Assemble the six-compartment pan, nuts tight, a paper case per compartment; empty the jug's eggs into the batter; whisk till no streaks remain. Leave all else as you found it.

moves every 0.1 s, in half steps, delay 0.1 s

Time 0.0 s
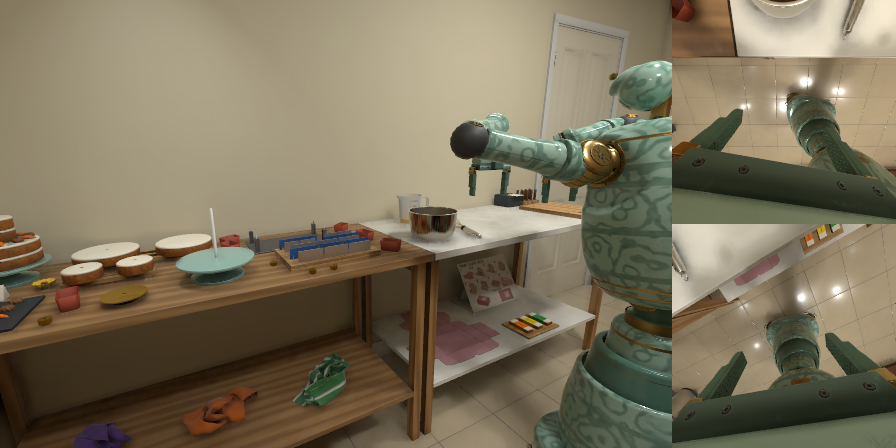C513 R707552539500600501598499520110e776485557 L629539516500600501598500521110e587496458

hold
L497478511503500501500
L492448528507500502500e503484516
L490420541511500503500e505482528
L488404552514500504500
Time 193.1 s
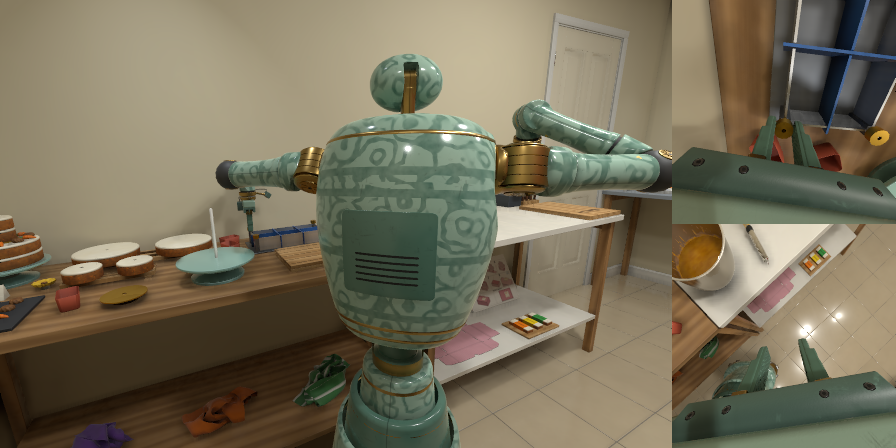C513 R641532492514591538599490488040e677516425 L408578570500600500510500401023e417516498

L502498499499614498500
L501498497499614498500
L501498497499614498500
L499498498499608498500
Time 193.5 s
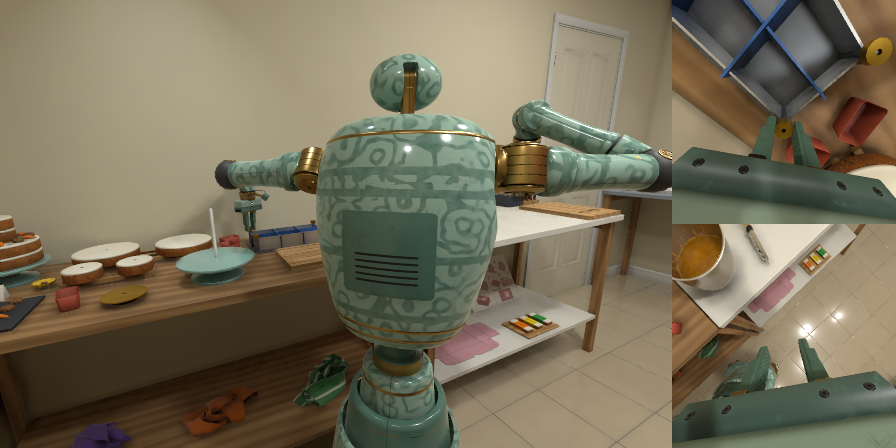C513 R641532492514591538599490488040e677516425 L408578570500600500430500428023e417516498

L502498499499566498500
hold
L502498499
L502498499500500500500
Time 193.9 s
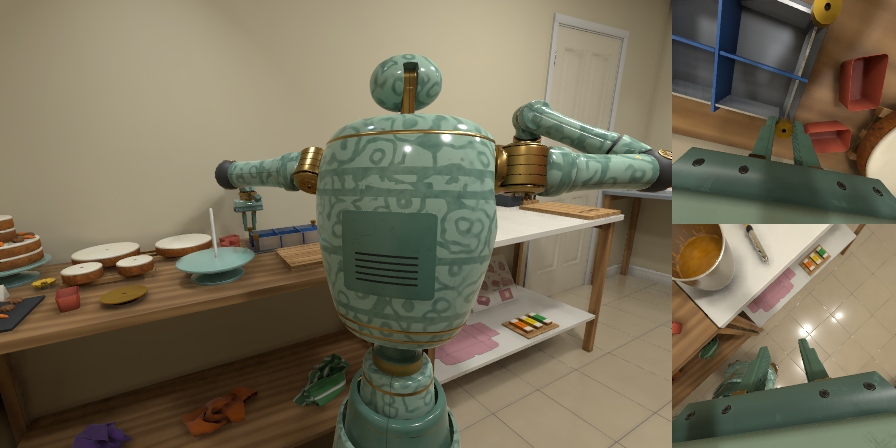C513 R641532492514591538599490488040e677516425 L408578570500600500413500452023e417516498

hold
L502498499500492500513
L502498499500452500500
L500498500501408502500
L500500500501388502500
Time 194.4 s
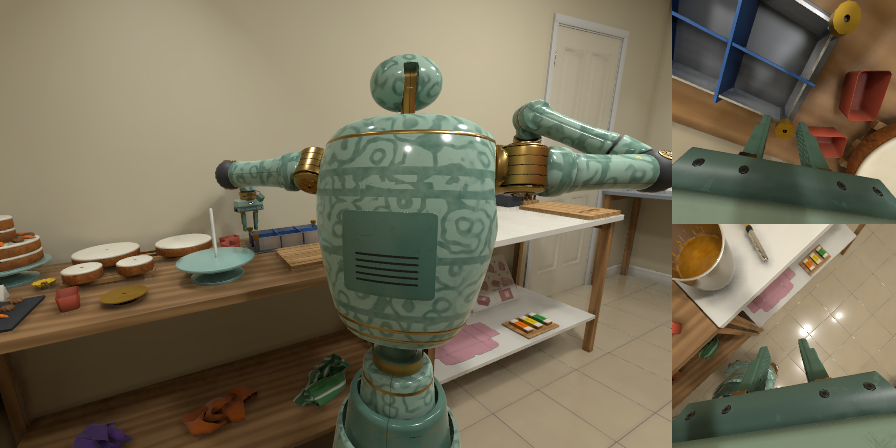C513 R642532492514591538599490488040e677516425 L408578570500600500435500424036e417516498

L501500502500384500500
L501500502500384500500
L501500502501386502500
L500498500501388502500
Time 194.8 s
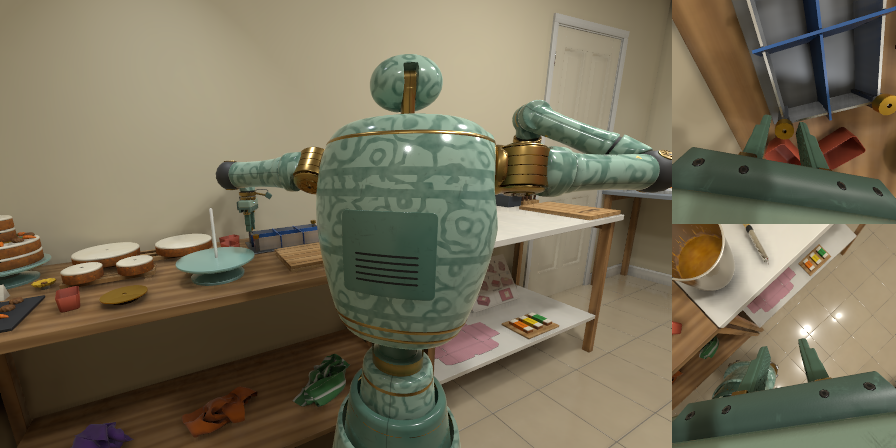C513 R642532492514591538599490488040e677516425 L409578570500600500516500401036e417517499

L498498501501386502500
L498500501501386502500
L498500501500386500500
L498500501500386500500
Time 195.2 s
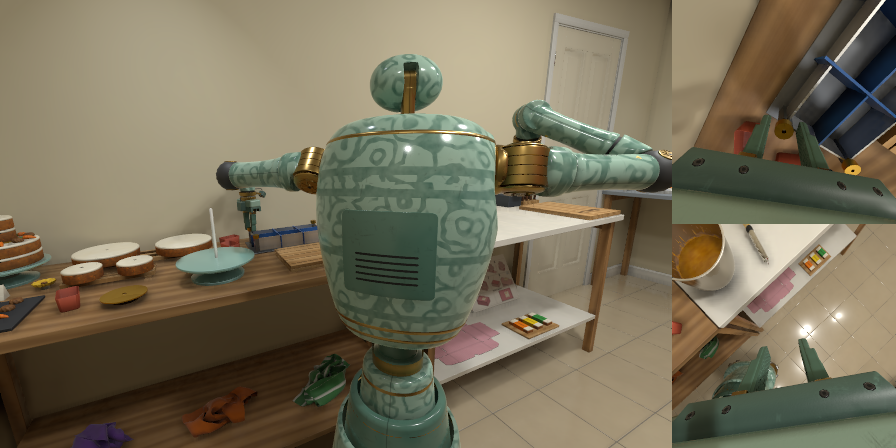C513 R642532492514591538599490488040e677516425 L408578570500600500585500448036e417517499

L498498501501384502500
L497498499501386502500
L497498497501386502500
L499500496501386502500
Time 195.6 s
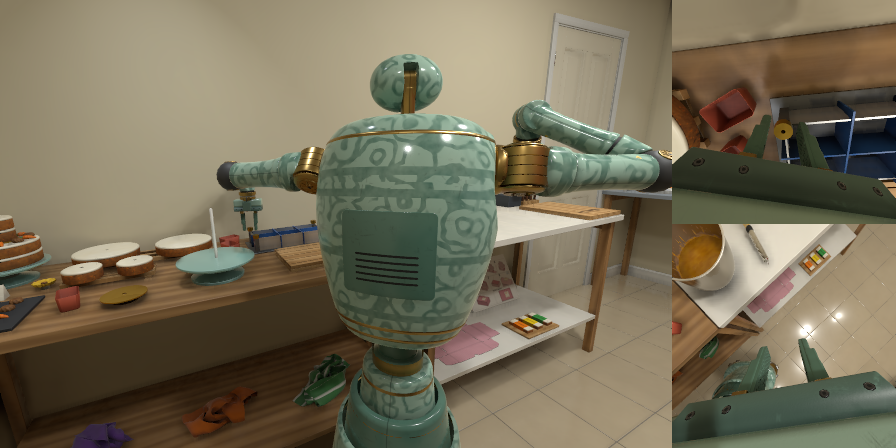C513 R642532492514591538599490488040e677516425 L408578570500600500591500542036e417517499

L499500498501386502500
L499498498502386499500
L499498498502386499500
L499500498501386502500
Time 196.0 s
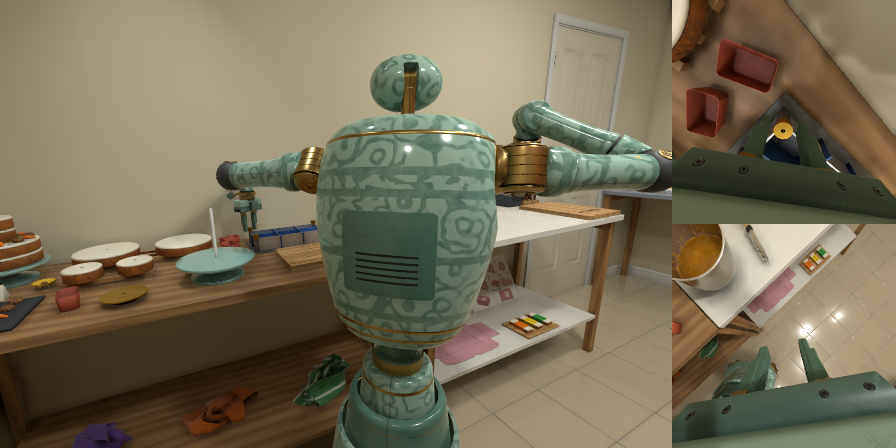C513 R642532492514591538599490488040e677516425 L407578570500600500537500593036e417516498

L501500497501386502500
L501500497501386502500
L499498498500402500464
L499498498500482500500
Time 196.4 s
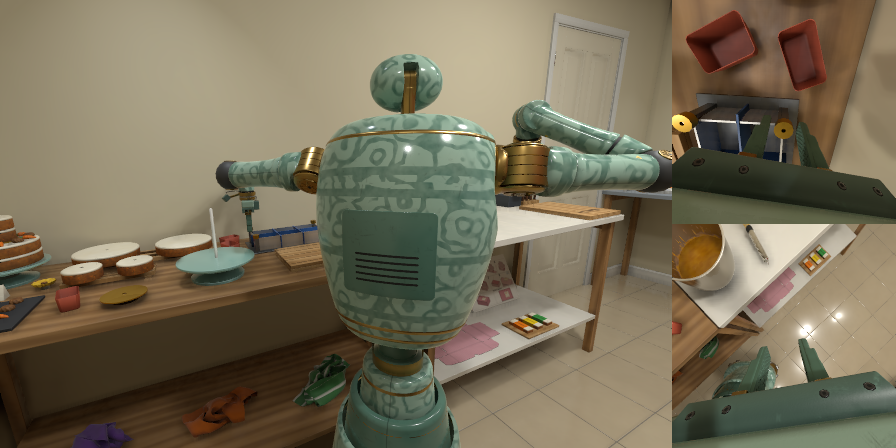C513 R642532492514591538599490488040e677516425 L408578570500600499457501591024e417516498

L500498500500568500500
L500498500499608498500
L501498502499614498500
L501498502499614498500
